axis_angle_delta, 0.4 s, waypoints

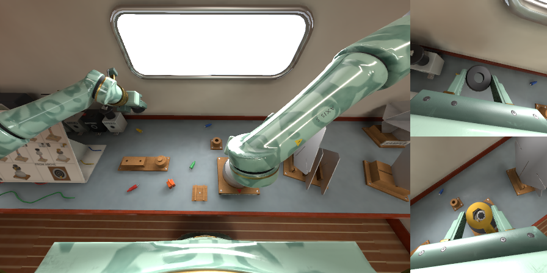R 370 -132 210, 57 -26 -78, -42 -91 -1, 57. L 611 293 185, 60 -2 -80, -2 -100 1, 53. Base. Head 0 52. Camera 140 0 571, 62 0 -79, 0 -100 0

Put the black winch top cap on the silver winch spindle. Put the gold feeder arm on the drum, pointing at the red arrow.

right position: -0.1 -0.2 -0.6; rotation: -0.65 0.76 0.04 0.7; gripper: 4.7
left position: 0.0 0.0 0.0; gripper: 4.3
base: 0.0 0.0 0.0
head: 0.1 0.0
